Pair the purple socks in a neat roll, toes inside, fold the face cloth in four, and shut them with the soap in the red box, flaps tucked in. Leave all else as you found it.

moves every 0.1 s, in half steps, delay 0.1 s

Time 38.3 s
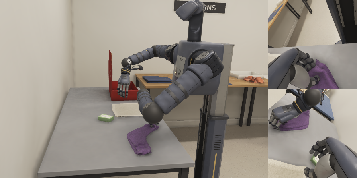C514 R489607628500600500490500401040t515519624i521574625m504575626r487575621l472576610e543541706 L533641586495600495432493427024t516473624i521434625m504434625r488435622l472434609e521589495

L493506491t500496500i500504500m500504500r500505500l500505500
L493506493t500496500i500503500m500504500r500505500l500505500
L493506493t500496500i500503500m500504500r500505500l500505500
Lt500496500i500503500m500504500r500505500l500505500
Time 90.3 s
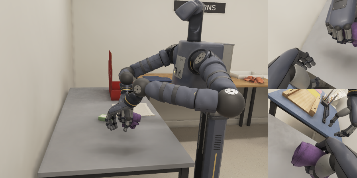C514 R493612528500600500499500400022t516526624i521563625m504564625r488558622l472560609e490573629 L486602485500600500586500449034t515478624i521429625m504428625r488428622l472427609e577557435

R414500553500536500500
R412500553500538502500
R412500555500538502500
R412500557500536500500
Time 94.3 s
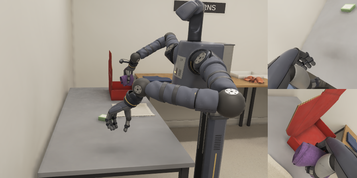C514 R489601704500600499461501592021t515527624i521562625m504563625r488558622l472560609e567518706 L486602485500600500586500449034t515478624i521429625m504428625r488428622l472427609e577557435

R503498606502516500500
R503496608500518500500
R503498608500518500500
R503498608502516500500
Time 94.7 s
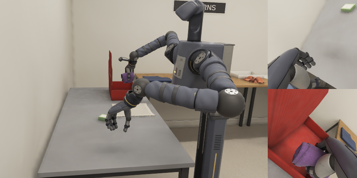C514 R490600728500600499473501596021t515527624i521562625m504563625r488558622l472560609e570515706 L486602485500600500586500449034t515478624i521429625m504428625r488428622l472427609e577557435

R502514596502514500500
R503538582500512500500
R501562556500508500500
R500578526502504500500
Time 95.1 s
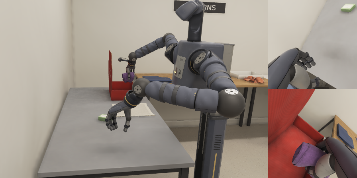C514 R491606748500600499483501599021t515527624i521562625m504563625r488558622l472560609e566519707 L486602485500600500586500449034t515478624i521429625m504428625r488428622l472427609e577557435

R498584504
R500582494
R503574488
R504566480
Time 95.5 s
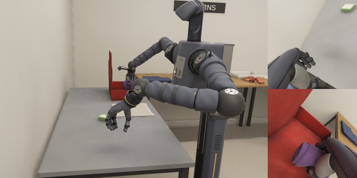C514 R491624749500600500484500599021t515527624i521562625m504563625r488558622l472560609e558527708 L486602485500600500586500449034t515478624i521429625m504428625r488428622l472427609e577557435

R506552469
R507538457
R508526451
R508516451
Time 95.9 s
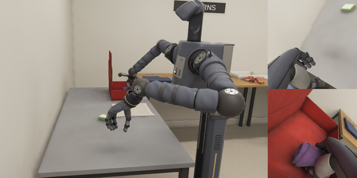C514 R492634743500600500484500599021t515527624i521562625m504563625r488558622l472560609e555531708 L486602485500600500586500449034t515478624i521429625m504428625r488428622l472427609e577557435

R505508465
R503504486
hold
hold
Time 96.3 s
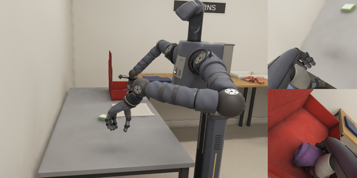C514 R493637736500600500484500599021t515527624i521562625m504563625r488558622l472560609e554532708 L486602485500600500586500449034t515478624i521429625m504428625r488428622l472427609e577557435

R500498500
hold
hold
R499504508t500501500i500501500m500502500r500501500l500501501
R497508514t500492501i500511502m500511501r499512501l500509502
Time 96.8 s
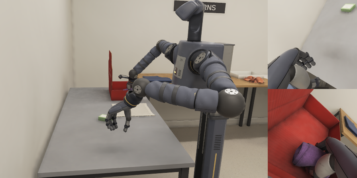C514 R493637736500600500484500599021t515527624i521562625m504563625r488558622l472560609e554532708 L486602485500600500586500449034t515478624i521429625m504428625r488428622l472427609e577557435

R499506514t500480501i500524501m500523501r499522501l498525501
R499498510t500475500i500527500m500526500r500532499l501528499
R500474504i500519499l499522497
R500450500i500509499m500509499l502511497
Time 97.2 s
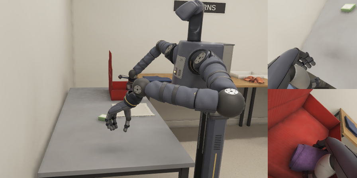C514 R493637739500600500484500599067t515506625i521588626m504588626r487585623l471587610e554532708 L486602485500600500586500449034t515478624i521429625m504428625r488428622l472427609e577557435

R500436500r500505499l501506498
R500428498
R500414496r500501500e542462497
R501404488
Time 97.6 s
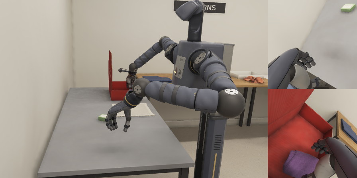C514 R493622739500600500484500599078t515500625i521593626m504593626r487594621l473594607e559525708 L486602485500600500586500449034t515478624i521429625m504428625r488428622l472427609e577557435

R499414462500494500500
R496432432500486500500
R493460410500482500500
R492482398500482500500
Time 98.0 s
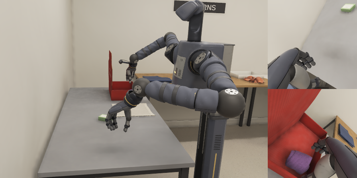C514 R492605728500600501477499597078t515500625i521593626m504593626r487594621l473594607e568517706 L486602485500600500586500449034t515478624i521429625m504428625r488428622l472427609e577557435

R491490394498480500500
R492492396498480500500
R490492397498480500500
R483494395500478498500
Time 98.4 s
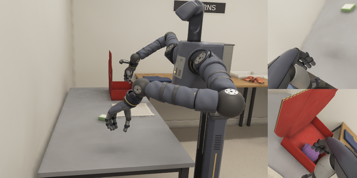C514 R490602708500600500465499594078t515500625i521593626m504593626r487594621l473594607e568517706 L486602485500600500586500449034t515478624i521429625m504428625r488428622l472427609e577557435

R464498403500474498500
R445504412498470500500
R431510421498470500500
R424510428500470500500
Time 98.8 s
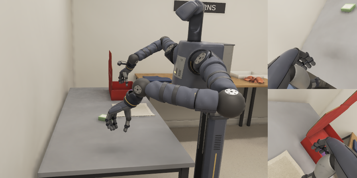C514 R481602684500600500445500583078t515500625i521593626m504593626r487594621l473594607e559525708 L486602485500600500586500449034t515478624i521429625m504428625r488428622l472427609e577557435

R422510430500470500500
R426512430500468500500
R445512436500466500500
R465510445498466502500
